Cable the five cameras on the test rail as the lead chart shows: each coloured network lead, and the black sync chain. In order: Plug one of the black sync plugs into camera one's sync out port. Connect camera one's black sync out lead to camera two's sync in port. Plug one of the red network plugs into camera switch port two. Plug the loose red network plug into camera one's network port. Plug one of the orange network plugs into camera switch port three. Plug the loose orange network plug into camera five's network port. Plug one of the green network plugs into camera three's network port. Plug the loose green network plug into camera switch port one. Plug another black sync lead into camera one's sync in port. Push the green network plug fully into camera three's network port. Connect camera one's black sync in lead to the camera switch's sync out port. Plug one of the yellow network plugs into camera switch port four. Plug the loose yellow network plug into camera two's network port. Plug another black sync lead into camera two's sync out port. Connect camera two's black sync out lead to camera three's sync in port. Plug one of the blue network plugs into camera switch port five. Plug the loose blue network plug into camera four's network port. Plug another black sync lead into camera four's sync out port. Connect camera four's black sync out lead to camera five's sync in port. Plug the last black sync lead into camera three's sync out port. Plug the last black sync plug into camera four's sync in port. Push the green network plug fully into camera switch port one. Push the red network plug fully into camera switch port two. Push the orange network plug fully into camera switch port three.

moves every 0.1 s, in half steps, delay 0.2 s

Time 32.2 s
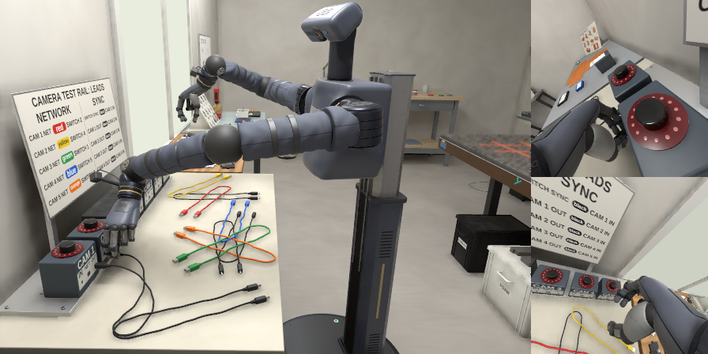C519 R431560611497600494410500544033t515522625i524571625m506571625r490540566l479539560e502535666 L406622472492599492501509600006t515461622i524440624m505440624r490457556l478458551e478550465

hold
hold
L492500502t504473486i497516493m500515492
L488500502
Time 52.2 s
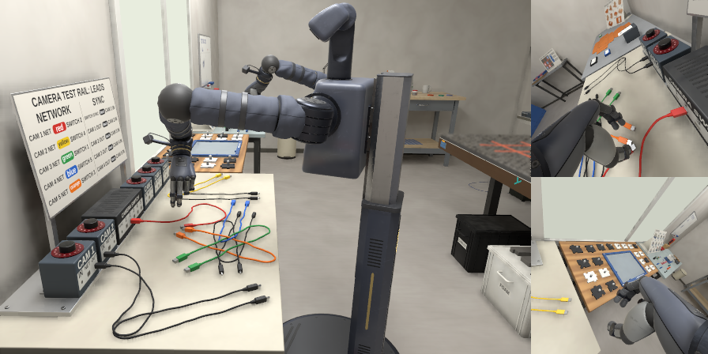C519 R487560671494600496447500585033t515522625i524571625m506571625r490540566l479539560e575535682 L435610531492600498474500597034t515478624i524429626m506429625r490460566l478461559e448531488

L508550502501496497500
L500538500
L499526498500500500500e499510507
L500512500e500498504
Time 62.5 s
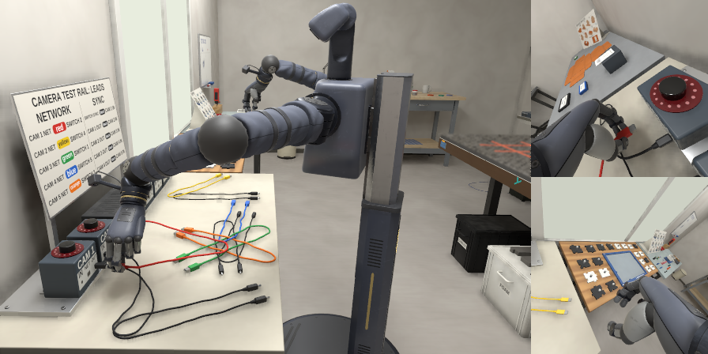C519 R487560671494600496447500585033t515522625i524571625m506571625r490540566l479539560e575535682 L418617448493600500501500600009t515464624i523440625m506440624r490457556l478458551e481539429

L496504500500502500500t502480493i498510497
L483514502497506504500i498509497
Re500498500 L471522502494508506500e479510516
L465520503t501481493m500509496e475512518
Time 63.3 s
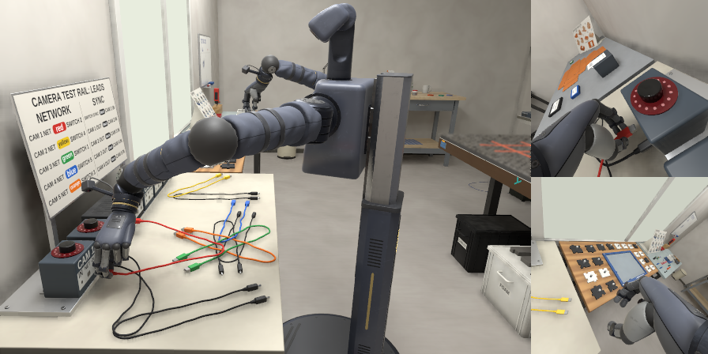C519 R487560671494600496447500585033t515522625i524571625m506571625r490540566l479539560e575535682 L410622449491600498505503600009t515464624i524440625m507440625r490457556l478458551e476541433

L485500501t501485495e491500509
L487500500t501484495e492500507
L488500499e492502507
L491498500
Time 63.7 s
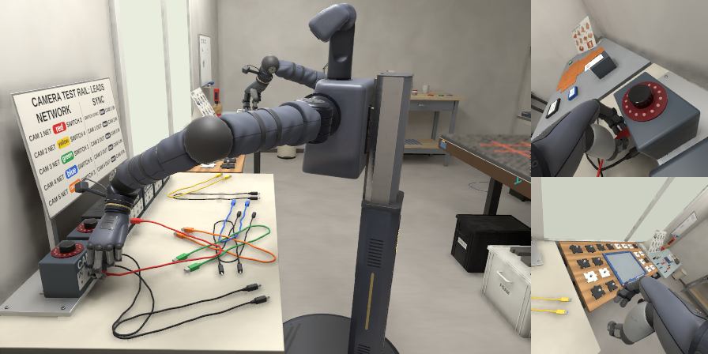C519 R487560671494600496447500585033t515522625i524571625m506571625r490540566l479539560e575535682 L406622449491600498505503600010t515465624i524440625m506440624r490457556l478458551e473541435

hold
Lt503486495i499506498m500508497
Lm500507497
L495500503t504480493i498509497m500510496r499500501
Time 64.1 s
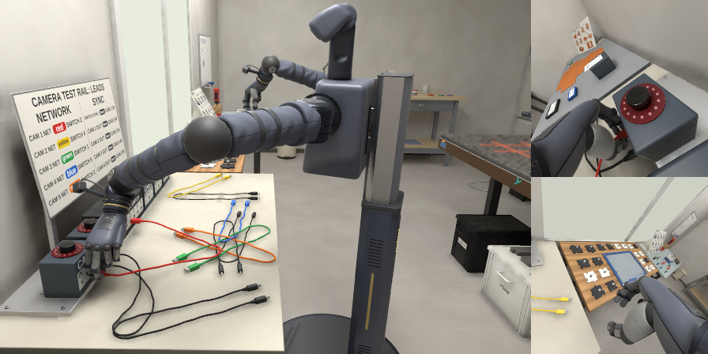C519 R487560671494600496447500585033t515522625i524571625m506571625r490540566l479539560e575535682 L405622448491600498505503600010t514465624i524440625m506440624r490457556l478458551e472541436

L489500506498496501500t506469485i497515494m499516492l501500501
L484500509498492501500t506465482i497517493m499518491
L481500510501492502500t507464481i498518492m499519490
L479500511501494502500t507465482r500500499l500500499
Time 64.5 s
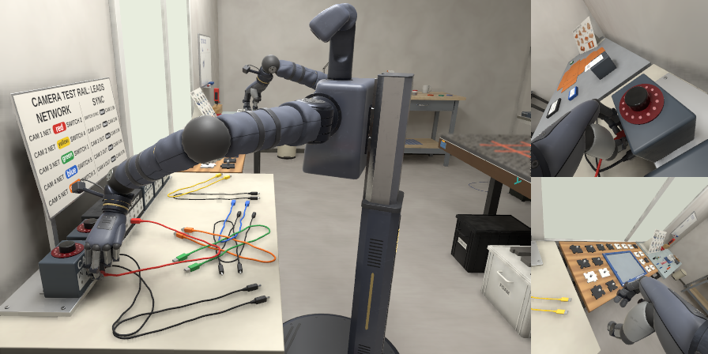C519 R487560671494600496447500585033t515522625i524571625m506571625r490540566l479539560e575535682 L405622449491600497503504600009t514464624i523440625m505440624r490457557l478458551e471541436

L475500513
L474502514501500502500
R495504503 L472502515t507465481m499518491
L476502515
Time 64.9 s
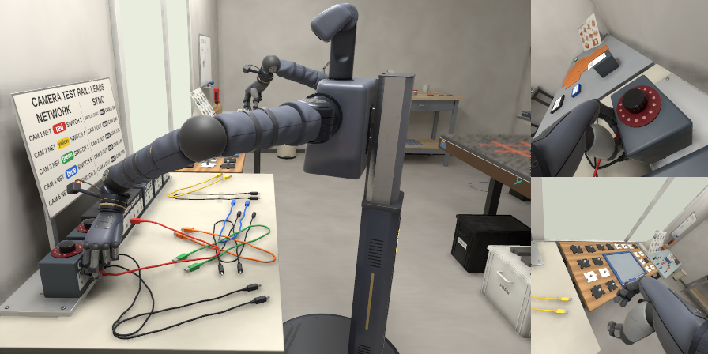C519 R488560671494600497447500585033t515522625i524571625m506571625r490540566l479539560e575535682 L403622449491600496498504600008t514463624i525440625m507440625r490457556l478458551e469541439

R495502503
hold
hold
hold
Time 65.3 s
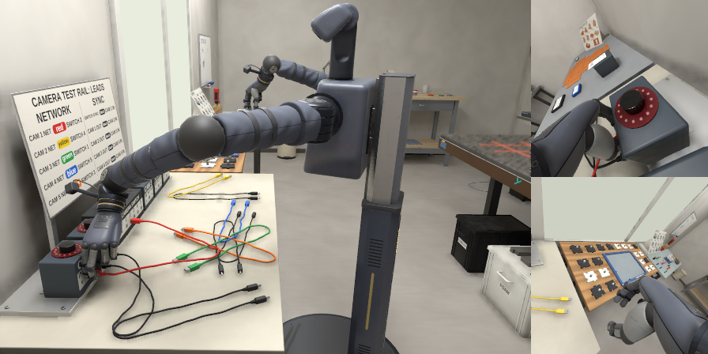C519 R488560671494600497447500585033t515522625i524571625m506571625r490540566l479539560e575535682 L403622449492600495497504600008t513462623i525440625m510439625r490457556l478458551e468542440

L489500506t504477490i497512496m496513495
L498498496t501494498i499503499m499503499
L500492496t500501500i500499500m500499500
R497502499 L501486497t500502500i501498500m501498500
R499500498 L504474498t500503500i501497500m501497500
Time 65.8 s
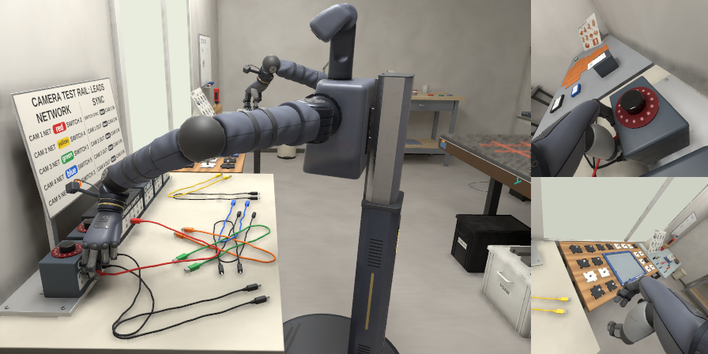C519 R488560671494600496447500585033t515522625i524571625m506571625r490540566l479539560e576535681 L403622449491600496498504600009t513463623i525440625m509439625r490457556l478458551e469541439

R499500498 L508464498500500500500t500506500i500495500m501495500r500500501l500500501
R497500499 L520454498t501512500i500488500m499491500r500502504l500502504
L535446502t502510501i499491500m498493500r500501503l500501503
L559448521500504500500i499496500m497496500r500502506l501501504
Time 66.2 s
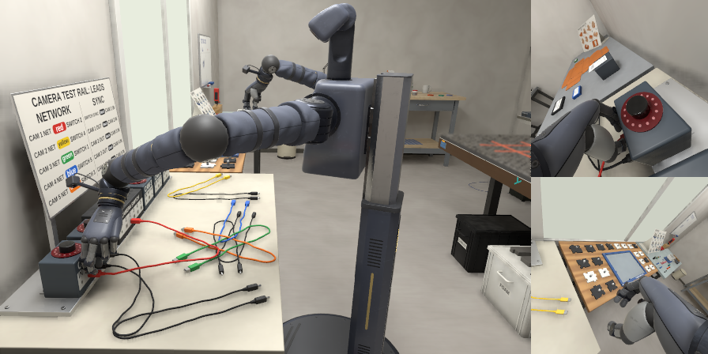C519 R487560671494600496447500585033t515522625i524571625m506571625r490540566l479539560e575535682 L404617449491599496499503600016t513467624i525436625m511435625r490457556l478458551e471540437

L575458546502512499500m497499500
R503500501 L568472575502520499500r500500504l501502504
R504500503 L552484597502524499500r500500502
L542494607501528497500r500500502l501501503e473490521
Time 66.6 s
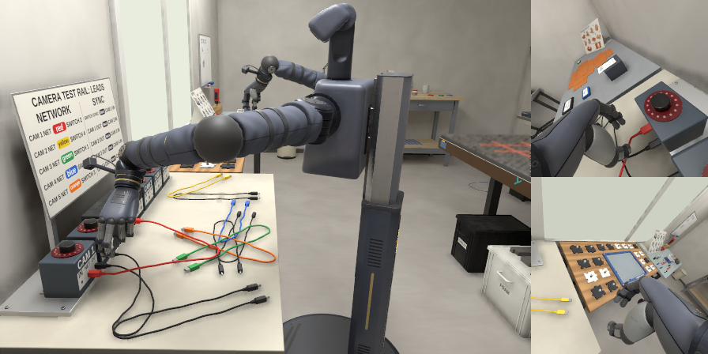C519 R487560671494600496447500585033t515522625i524571625m506571625r490540566l479539560e575535682 L415607453490600497502503600034t514477624i524428625m508429625r490459562l478460555e479539430

L539500606501530497500r500500502e464486531
L536500605501530497500r500500502e458486536
L535500604503532496500l500500501e456490544
L535504604503532496500e452490551
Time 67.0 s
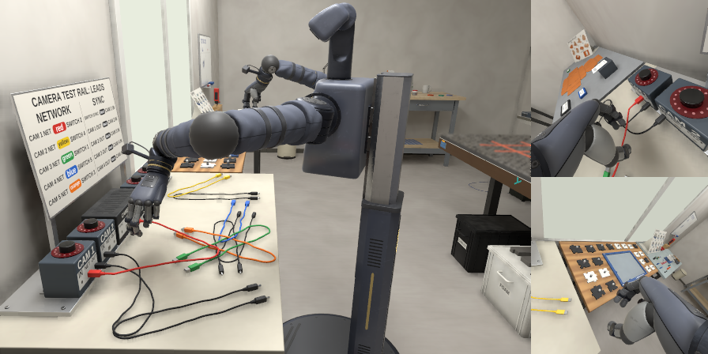C519 R487560671494600496447500585033t515522625i524571625m506571625r490540566l479539560e575535682 L425605475490600500522503597034t515477625i524429625m507429625r490459565l479461559e475537433

L533508603501530497500e449490557
L534516602501530497500
L535528599502528499500
L530544581504522498500
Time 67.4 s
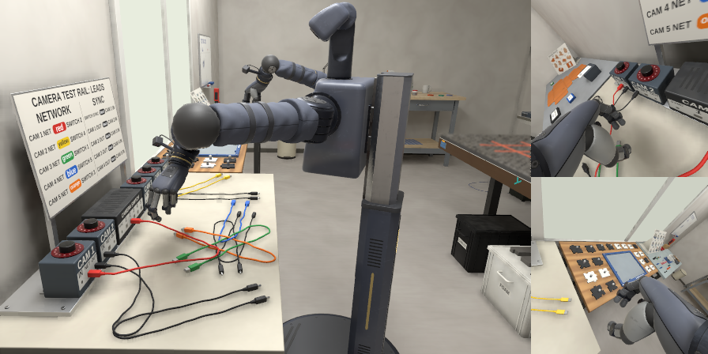C519 R487560671494600496447500585033t515522625i524571625m506571625r490540566l479539560e576534682 L434606500493600502546501589034t515477625i524429625m507429625r490459566l479461560e462535448

L522556558504518498500
L512558530502512499500
L503554510
L500542500
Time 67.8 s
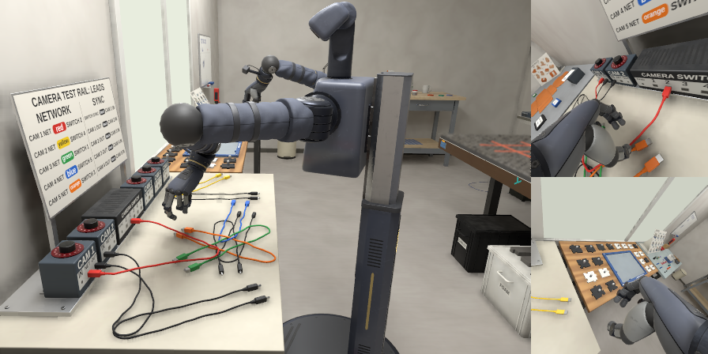C519 R487560671494600496447500585033t515522625i524571625m506571625r490540566l479539560e576534682 L439614515494600504559500581034t515477625i524429625m507429625r490459566l479461560e455539459

L500528500500500500500
L500514500
hold
hold
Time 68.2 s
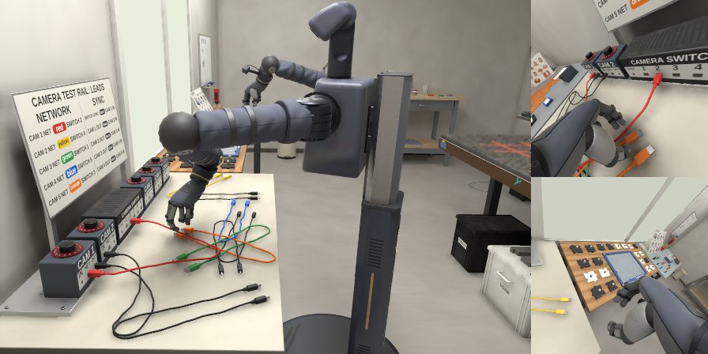C519 R487560671494600496447500585033t515522625i524571625m506571625r490540566l479539560e576534682 L440624516494600504561500579034t515477625i524429625m507429625r490459566l479461560e454543462

hold
L498508501t500494500i500505500m500505500
L499518503
L499522503i500505500m500505500
L498522501t501497499e496504509
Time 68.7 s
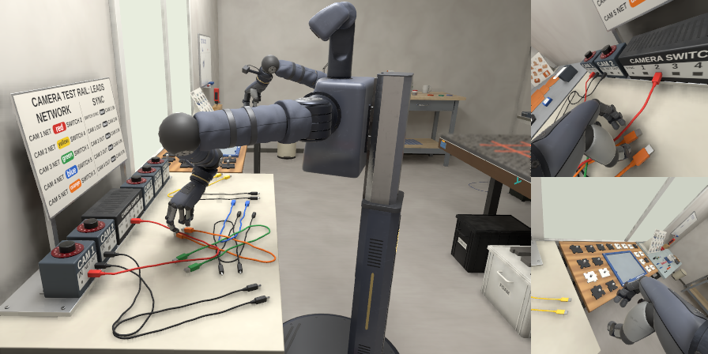C519 R487560671494600496447500585033t515522625i524571625m506571625r490540566l479539560e576534682 L439625516494600504561500579032t515476625i524430625m507429625r490459566l479461560e454544462

L500520500t501489497i499505499m499505498r500500498l500499498
L502516499t500497499i499502499m500502499r500501500l501500500
L502512499t501492498i499505499m500504499r500500498l500500498
L502512499m500503499r500500497l501500497
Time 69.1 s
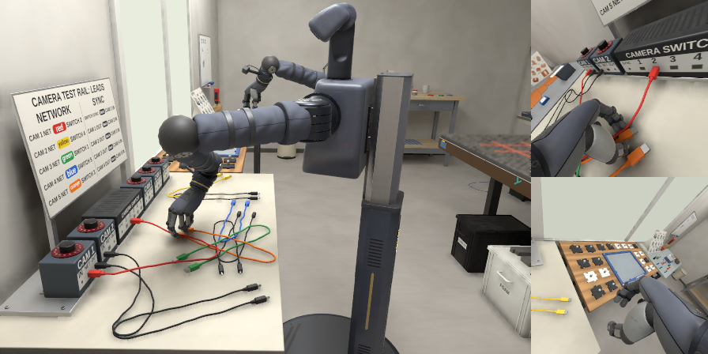C519 R487560671494600496447500585033t515522625i524571625m506571625r490540566l479539560e575535682 L439629516494600504561500579019t515469624i524435625m507435625r490459566l479461559e453546464

L502510499t500496499i499503500m500503500l501500497
Lt500495499i499504499m499504499r500500497l501499497
Lt499505502i500500501m500500501r500500502l500500502
Lt499506502r500500502l500500502
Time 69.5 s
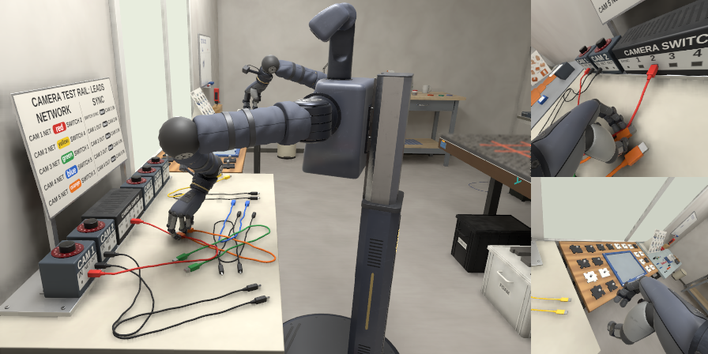C519 R487560671494600496447500585033t515522625i524571625m506571625r490540566l479539560e575535682 L439631517494600505561500579015t516466623i524436625m507436625r490460563l479461556e453546465

Lt500505501i500503500m500503500r500500504l500501504
Lt500501500i500506499m500505500
L502504499
Lt500497499i500502499m500499500
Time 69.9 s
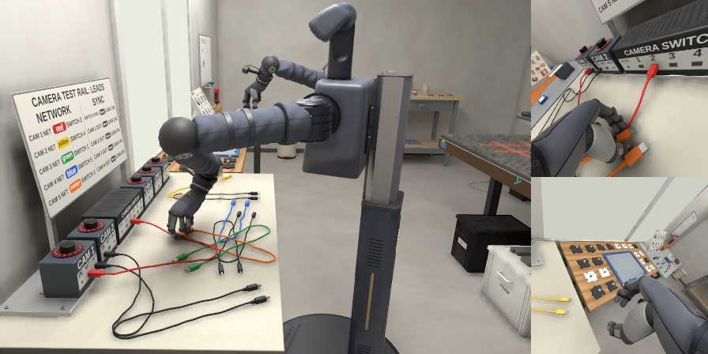C519 R487560671494600496447500585033t515522625i524571625m506571625r490540566l479539560e575535682 L439631517494600505561500579020t515471625i524436626m507436625r490460564l479461558e453546465

Lt502483496i498507498m500505498r500500499l500499499
Lt503470489i497514495m499511495r500500497l501500497
L502500499t505463482i497519492m499516492
L502482499t504469485i497518493m499515493r500500497l501500497
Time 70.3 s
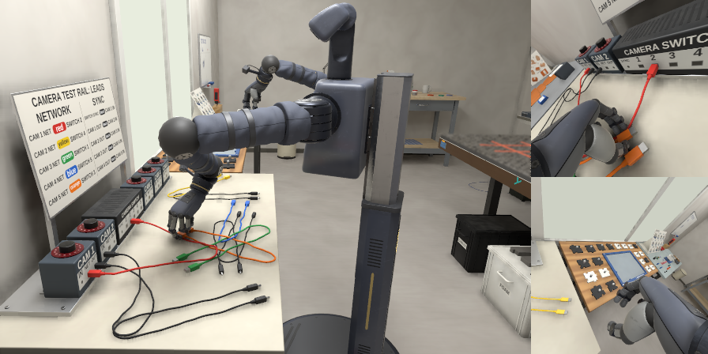C519 R487560671494600496447500585033t515522625i524571625m506571625r490540566l479539560e575535682 L439631517494600504561500579015t515469624i524439625m506439624r490460566l479461559e453547465

L502462499500498500500t503474489i497515494m499513494r500500497l501500497
L498442501500486500500t502475489
L494432506500472500500t502477490i498515495r500500497l500500498
L482438521500460500500t502479491i499514495m499511495r500500497l500500498
